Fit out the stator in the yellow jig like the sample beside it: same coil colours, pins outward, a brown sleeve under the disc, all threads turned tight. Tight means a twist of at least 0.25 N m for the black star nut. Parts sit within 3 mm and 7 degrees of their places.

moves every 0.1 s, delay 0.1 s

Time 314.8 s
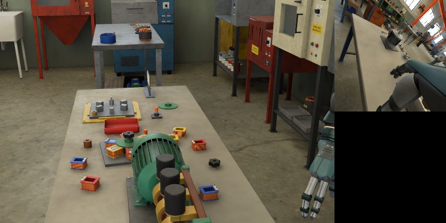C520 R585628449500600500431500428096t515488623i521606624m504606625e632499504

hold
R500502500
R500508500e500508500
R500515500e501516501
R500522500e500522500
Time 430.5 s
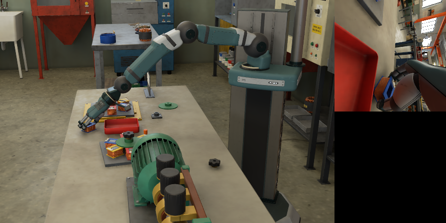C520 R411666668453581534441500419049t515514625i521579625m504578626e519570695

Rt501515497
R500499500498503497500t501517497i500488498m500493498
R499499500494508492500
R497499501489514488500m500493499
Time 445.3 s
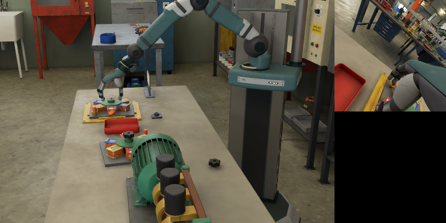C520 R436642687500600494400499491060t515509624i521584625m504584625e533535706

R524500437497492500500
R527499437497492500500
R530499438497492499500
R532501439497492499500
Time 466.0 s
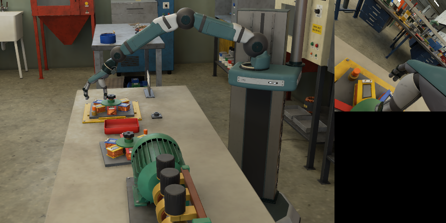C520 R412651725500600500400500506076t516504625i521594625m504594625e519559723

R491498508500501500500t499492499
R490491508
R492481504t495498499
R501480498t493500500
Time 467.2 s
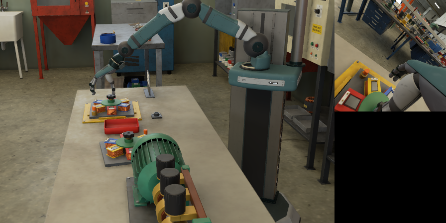C520 R422646720500600500400500504080t515499624i521594625m504594625e525546721

R500517500
R500512500
R500505500
hold
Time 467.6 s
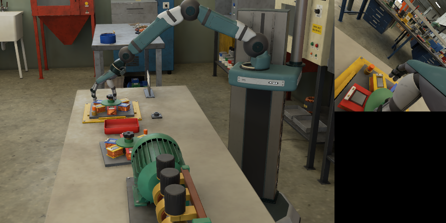C520 R422652720500600500400500504080t515499624i521594625m504594625e523549721

hold
R503500507
R505500512500502500500
R502499511
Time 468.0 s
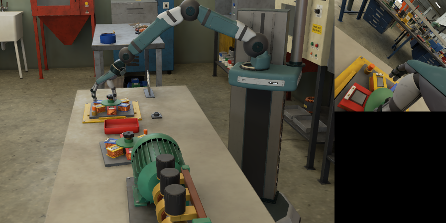C520 R423652722500600500400500504080t515499624i521594625m504594625e524548722

R497499506
R494500504
R493500503500500500500
R494500501
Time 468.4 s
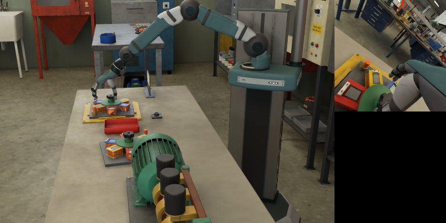C520 R421652725500600500400500506082t515497624i521594625m504594625e523550723

R494500499t499504500
R495500497t499506501
R494499496t500508501
R493499496t501509501
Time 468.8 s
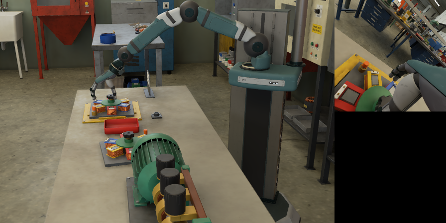C520 R420652724500600500400500505086t514493623i521594625m504594625e522551722

R492499497500499501500t502511502
R491499497t504513502
R490499498t505516502
R490499499t506519502
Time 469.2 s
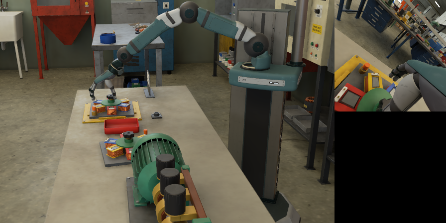C520 R419652723500600500400500504090t510490622i521594625m504594625e522552722

R488499499t508521503
R486499499t509523502
R485499500t510525502
R485499501t510528502
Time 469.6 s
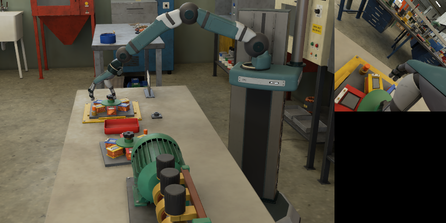C520 R418652723501600500400501504091t511489622i521594625m504594625e521554722

R484499502t510530502
R482499503500501501500t509533501
R482499504t509535501
Rt508537501
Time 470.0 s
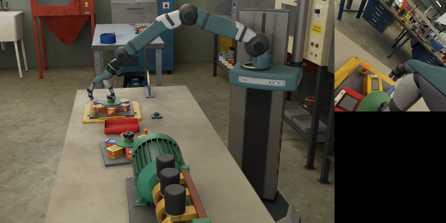C520 R417652723501600500400501504092t516487622i521594625m504594625e521555722

Rt505538500
Rt496505500
Rt494483501
Rt494480501
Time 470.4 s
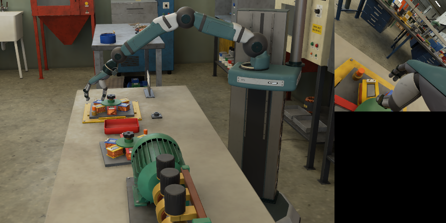C520 R413652724500600500400500505062t520518624i521594625m504594625e520557722

R499501500t496486500
R500502500t496489499
R501502500t496489498
Rt495488498
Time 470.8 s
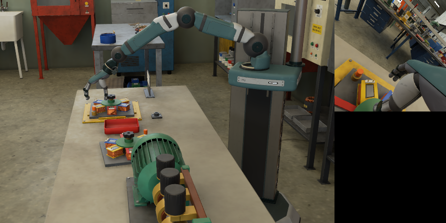C520 R412651724500600500400500505073t518506625i521594625m504594625e520558722

R502502500t494488498
Rt494487498
Rt493486497
R500500499t492485497
R495496496t491485497
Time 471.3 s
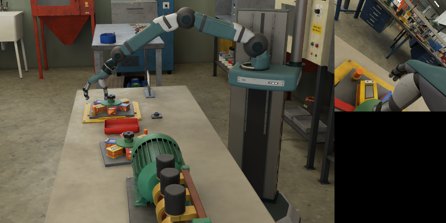C520 R412651724500600500400500505075t519504625i521594625m504594625e519559722

R493488494500499500500t490486497
R497480494t491489497
R506481494500498500500
R517490494t500498499
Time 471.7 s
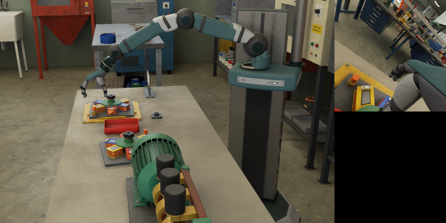C520 R410646723500600500400500505088t509491623i521594625m504594625e520556722

R523497495t505507502
R525500496t506509502
R521504498
R513511499t502504501
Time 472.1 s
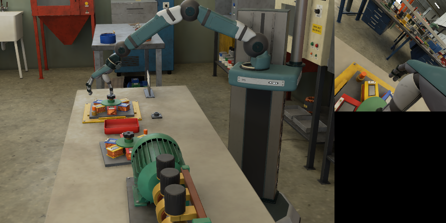C520 R420645721499600500400499504083t514497624i521594625m504594625e525547721

R505516500
R501518500
R500513500
R500506500
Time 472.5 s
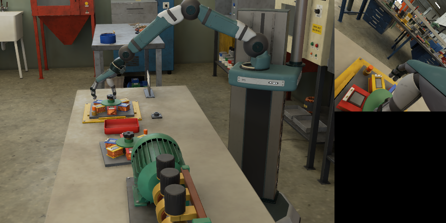C520 R422651721500600500400500504080t515499625i521594625m504594625e523549721

hold
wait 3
R501499500
hold
hold
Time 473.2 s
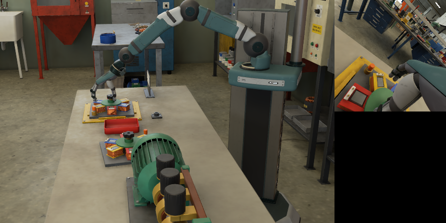C520 R422652721500600500400500504080t515499625i521594625m504594625e523549721

R500499500
hold
hold
R500500502500500500500
R499500504
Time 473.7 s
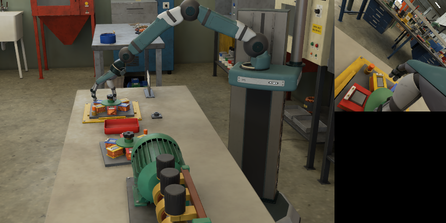C520 R422652721500600500400500504080t515499625i521594625m504594625e524549721

R498500506500501500500
R496500506
R496500505
R495500505
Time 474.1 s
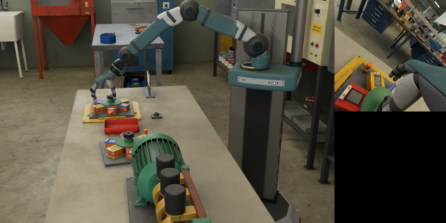C520 R421652723500600500400500505080t515499625i521594625m504594625e523550722

R495500503
R494500501
R494499499t497505500
R494499498t496508501
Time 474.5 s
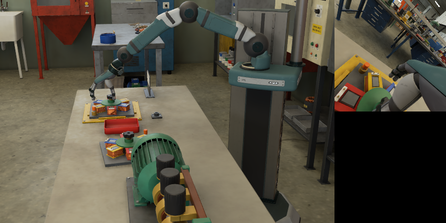C520 R419652724500600500400500505087t518493623i521594625m504594625e522552722

R493499498t496510501
R492499498t496512501
R491499498t497514501
R489498499t497516501
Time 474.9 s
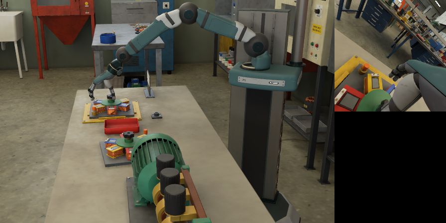C520 R418652723501600500400501505088t515491623i521594625m504594625e521553722

R488498500t497518501
R487498501t498520502
R485498501t498522502
R484498502t498525502
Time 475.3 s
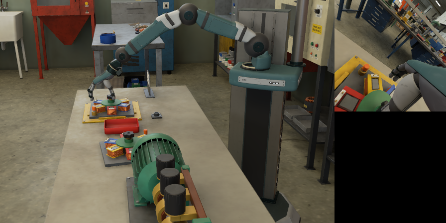C520 R418652723501600500400501505091t516488622i521594625m504594625e521555722

R484498503t497529502
R483498504t497532501
R482498504500501501500t496535501
R481498504t494537501
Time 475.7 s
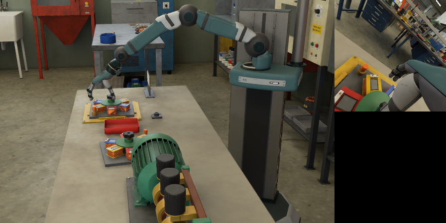C520 R417652724501600500400501505094t519485622i521594625m504594625e520556723

R481498504t493539500
Rt492541500
R496504501500500499500t490541501i500503500m500503500
Rt489541500
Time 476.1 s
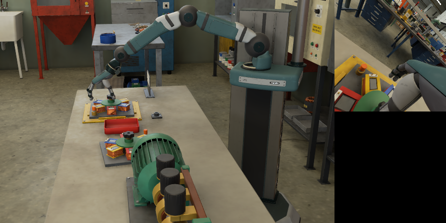C520 R417652724502600500400502505093t520486622i521594625m504595625e521555723

Rt489537499
R488503501t488535499
Rt487534498
R488502501
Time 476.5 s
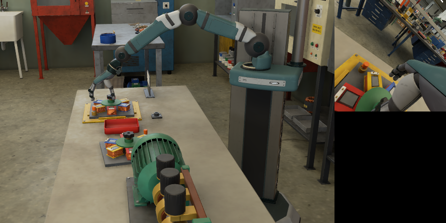C520 R419652724504600500400504506088t519494624i521597625m504597625e521555723

R489502501t486534499
R490502500t485534499
Rt484534499
R491501499t483534499
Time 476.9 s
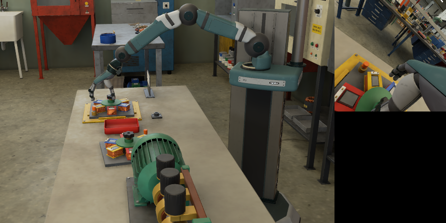C520 R419652724504600499400504506088t519494624i521597625m504597625e521554723

R492501499t483535499
R493501498
R494501498t482535499
R494501497
